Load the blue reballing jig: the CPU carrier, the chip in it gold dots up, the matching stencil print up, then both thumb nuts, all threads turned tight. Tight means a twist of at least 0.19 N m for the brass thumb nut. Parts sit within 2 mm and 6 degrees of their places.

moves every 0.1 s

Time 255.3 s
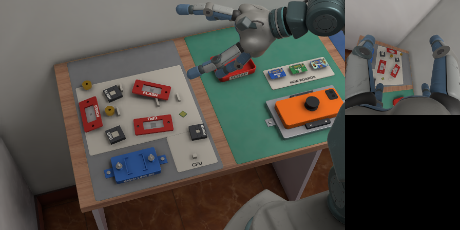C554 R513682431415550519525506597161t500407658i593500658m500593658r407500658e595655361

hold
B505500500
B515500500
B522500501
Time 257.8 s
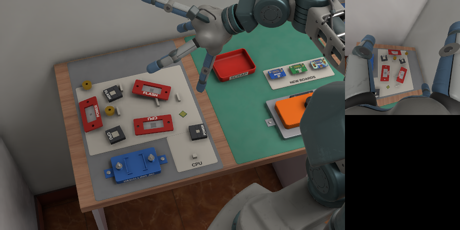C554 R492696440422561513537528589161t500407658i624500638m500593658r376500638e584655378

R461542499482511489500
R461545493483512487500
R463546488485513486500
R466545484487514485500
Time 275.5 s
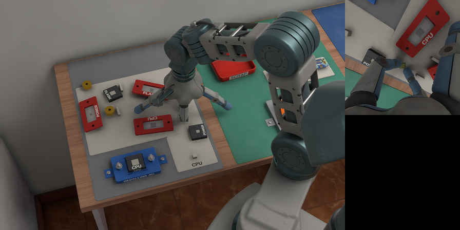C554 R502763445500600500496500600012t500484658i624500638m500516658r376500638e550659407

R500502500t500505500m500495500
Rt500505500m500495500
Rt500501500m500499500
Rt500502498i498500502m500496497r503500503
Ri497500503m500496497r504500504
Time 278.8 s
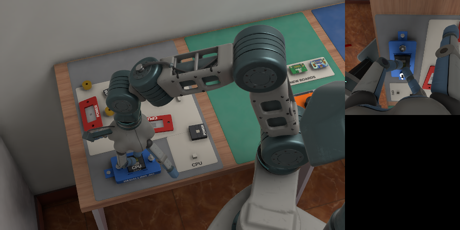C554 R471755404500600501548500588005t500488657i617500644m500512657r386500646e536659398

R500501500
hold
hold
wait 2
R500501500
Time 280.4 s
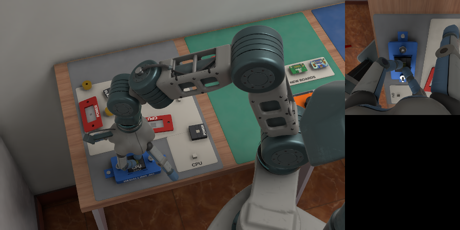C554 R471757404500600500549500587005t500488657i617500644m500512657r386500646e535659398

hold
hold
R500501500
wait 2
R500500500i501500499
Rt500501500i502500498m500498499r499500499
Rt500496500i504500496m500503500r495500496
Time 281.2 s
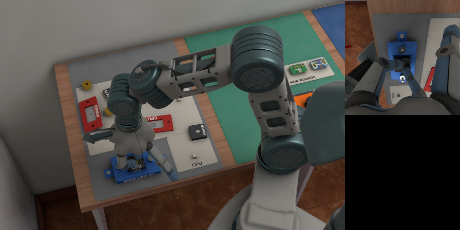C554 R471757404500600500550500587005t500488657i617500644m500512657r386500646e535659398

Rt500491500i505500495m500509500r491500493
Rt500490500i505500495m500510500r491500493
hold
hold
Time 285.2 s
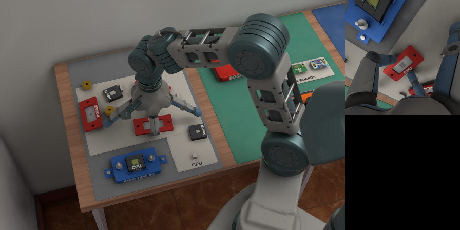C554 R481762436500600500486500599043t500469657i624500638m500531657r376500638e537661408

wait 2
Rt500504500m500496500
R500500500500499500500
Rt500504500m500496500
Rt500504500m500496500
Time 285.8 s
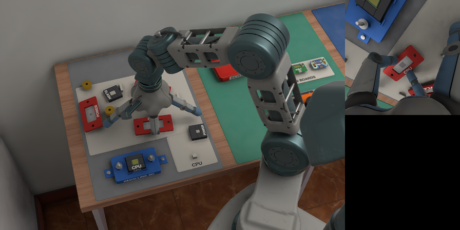C554 R481762436500600500485500599035t500473657i624500638m500527657r376500638e537661408

Rt500504500m500496500
R500500500t500504500m500496500
Rt500501499i500500501m500497499
R500499500t500504498i497500503m500493497r503500503
R500496500i494500505r506500505
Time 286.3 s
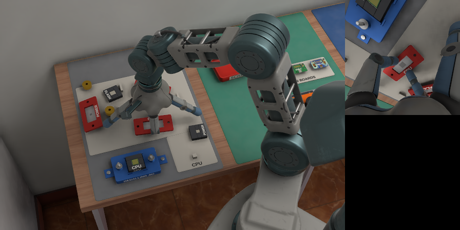C554 R482762436500600500485500599033t500474657i623500639m500526658r377500639e537661408

R499489498501497501500i493500506r507500506
R499480496502493503500i493500505r507500505
R499477493503484505500i493500505r507500505
R499480492505474507500i493500505r507500505
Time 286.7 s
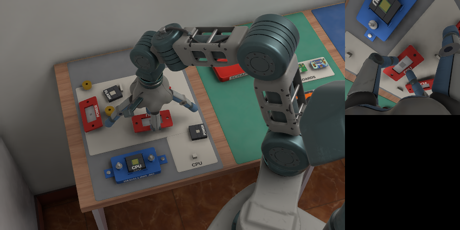C554 R481755434496600502474497596033t500474657i615500645m500526658r385500646e542659404

R498485491507467507500i494500504r507500505
R498488490508465507500i494500504r507500505
R497489490508466507500i494500504
R497490489509466507500
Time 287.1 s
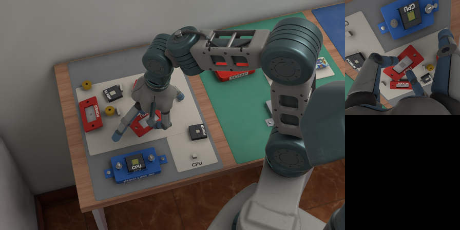C554 R480749431482598508432482571033t500474657i608500650m500526658r393500651e552656399

R497491488511466506500
R497492487511466505500i498500501r499500499
R496493487511465503500
R496494486511465501500
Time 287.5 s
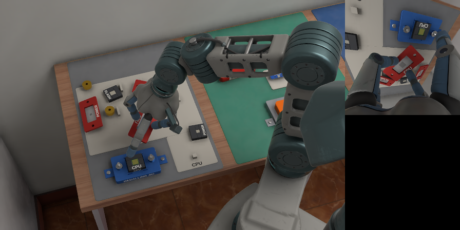C554 R478746425470595511409468525033t500474657i604500652m500526658r393500651e559655396

R495495486511465499500r502500501
R495496485510465497500
R495497485510465497500
R495498485510465497500
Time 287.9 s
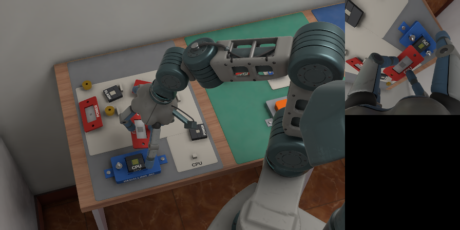C554 R476744420467594510407470478033t500474657i604500652m500526658r395500652e561655395

R495499486510465496500
R495500486510465495500
R495500487509465493500
R495501487508465491500
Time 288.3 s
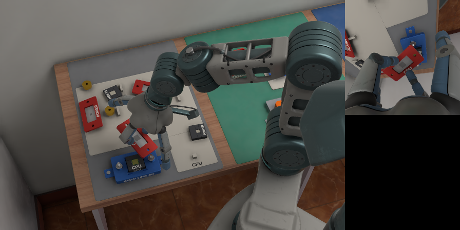C554 R474744414469595507430482430033t500474657i604500652m500526658r395500652e559655396

R494503488507465490500
R495504489506466489500
R496504490504466489500
R496504491503466489500
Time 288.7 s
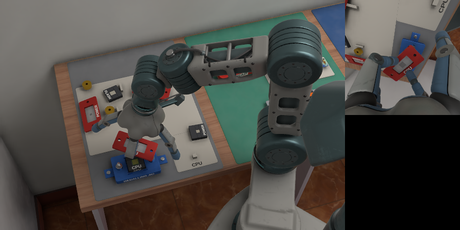C554 R472745409481598503473498404033t500474657i604500652m500526658r395500652e550655397

R496505492503468490500
R496506492502471491500
R497508494501478492500
R498510495500487494500
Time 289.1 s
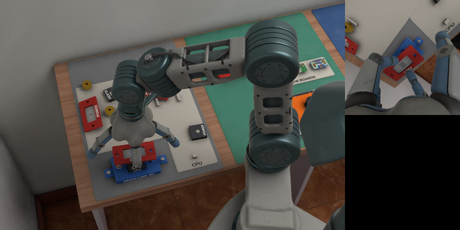C554 R471748405496600501521501402033t500474657i604500652m500526658r395500652e540656398

R498509496500494496500
R499506498
R500503500
hold
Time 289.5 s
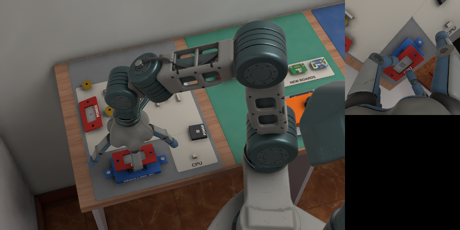C554 R471751404500600500527500404033t500474657i604500652m500526658r395500652e536656398

hold
hold
R500501500
R500503500500499500500
R500505500
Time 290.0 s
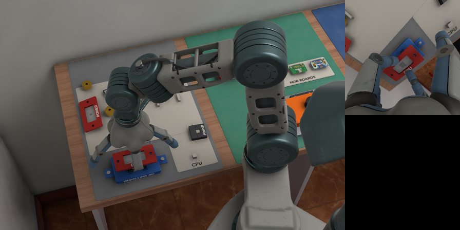C554 R471752404500600500527500404033t500474657i604500652m500526658r395500652e536656398

R500505500
R500505500
R500506500
R500506500
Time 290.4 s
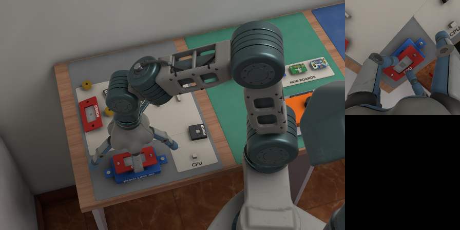C554 R471755404500600500527500404033t500474657i604500652m500526658r395500652e535657398

R500505500
R500503500
hold
R500500500
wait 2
Rt500503499m500495498
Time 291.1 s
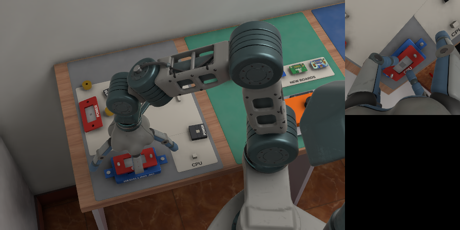C554 R471756404500600500527500404033t500474657i604500652m500526658r395500652e534657398

Rt500490503i498500501m500508503r503500501
Rt500475506i494500503m500529506r506500503
Rt500450504i491500504m500550505r509500504
Rt500450499i491500504m500550500r509500504
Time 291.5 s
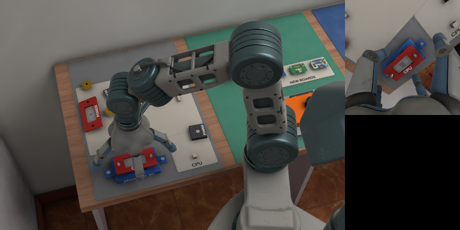C554 R471756404500600500527500404106t500436664i598500655m500561664r402500655e534657398

Rt500463495m500542494
Rt500479495
Rt500490497
hold
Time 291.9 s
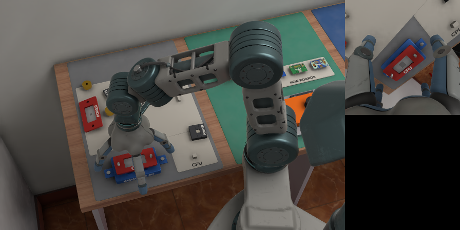C554 R471756404500600500527500404161t500407658i594500657m500592658r406500657e534657398

Rt500507499i491500500m500493499r509500500
R500497501t500512499i487500500m500489499r513500500
R498493504500499501500t500511499i488500500m500490499r512500500
R494488510500499505500t500511500i489500500m500490500r512500500
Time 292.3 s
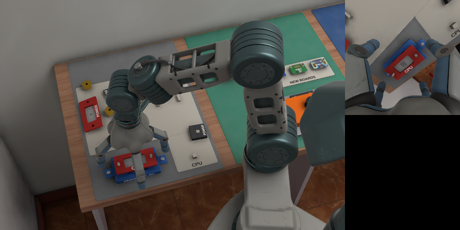C554 R470754405498600500528501404144t500419657i581500658m500582658r419500658e535657398

R491487517501499509500t500512500i488500500m500488500r512500500
R489489523503498512500t500512500i489500500m500488500r512500500
R487491527504498514500t500512500i489500500m500489500r512500500
R484493531505498514500t500512500i489500500m500489500r512500500
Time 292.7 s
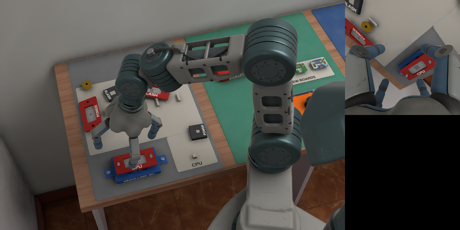C554 R464750415481598504529510405114t500435657i567500658m500568658r434500658e541656399

R482494535506498514500t500512500i489500500m500489500r512500500
R479496539507498511500t500512500i489500500m500489500r512500500
R476497543507498508500t500512500i488500500m500489500r512500500
R473499546506499504500t500512500i488500500m500488500r512500500
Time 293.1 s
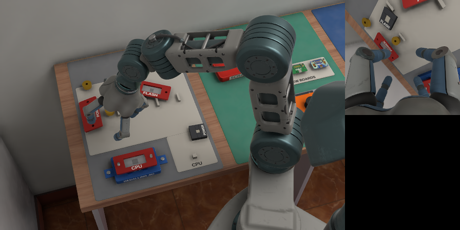C554 R454748433467594512530523407086t500450658i554500658m500555658r448500658e539657402

R473500547505499501500t500512500i488500500m500488500r512500500
R473502547504498498500t500512500i488500500m500488500r512500500
R473504546502498495500t500512500i487500500m500487500r513500500
R475505542499498491500t500512500i487500500m500487500r513500500
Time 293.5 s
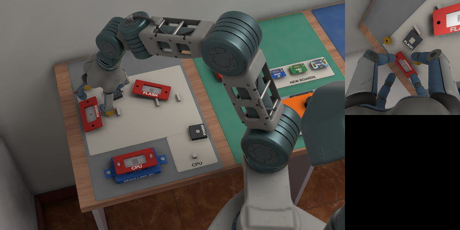C554 R444748450470594515533525409059t500464658i541500658m500542658r461500658e524662410

R477506537497498488500t500505500i487500500m500487500r513500500
R480508531495499487500t500505500i494500500m500489500r506500500
R483509527494499487500t500503500i494500500m500494500r505500500
R486510523494498487500t500502499i496500499m500497499r504500499
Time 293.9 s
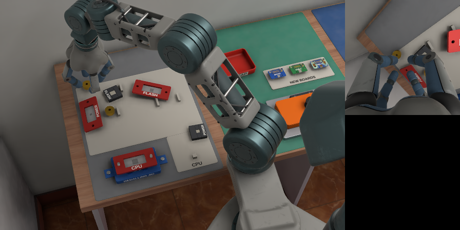C554 R436752466490599505540509409037t500472658i529500658m500529658r472500658e504673421

R489510519495498489500t500507497i489500496m500491496r512500496
R491512513496499493500t500501500i498500500m500498500r501500500
R494512509498500496500
R498508504
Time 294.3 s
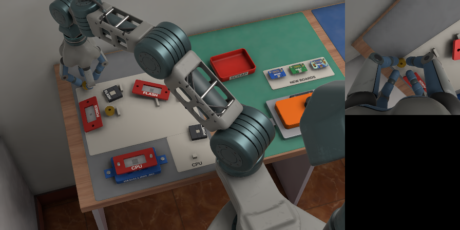C554 R433757471500600500542499409033t500474657i525500657m500526657r475500657e490684427

R499504501r497500501
hold
Rr499500500
hold
hold
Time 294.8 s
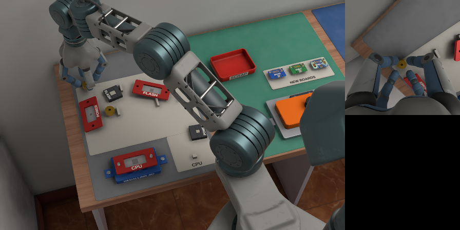C554 R433758471500600500541500409034t500474657i526500658m500526658r474500658e490684427

R499503500
R499506500
R499509500
R499509500
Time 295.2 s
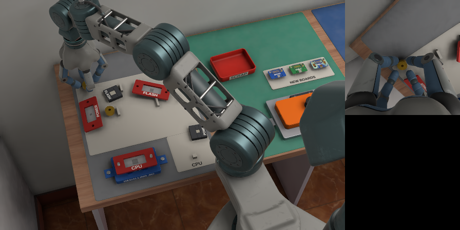C554 R433760471500600500541500409034t500474657i526500658m500526658r474500658e490685428

R499508500
R499505500e502504501
R500502500
hold
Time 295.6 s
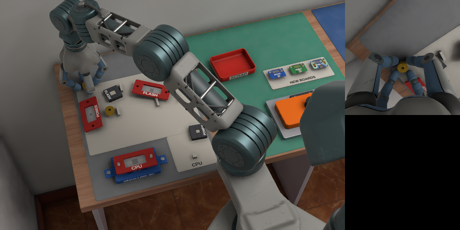C554 R432762471500600500542500409034t500474657i526500658m500526658r474500658e490687428

hold
hold
Rt500505500i495500500m500494500r505500500
hold
Rt500505500i495500500m500494500r505500500
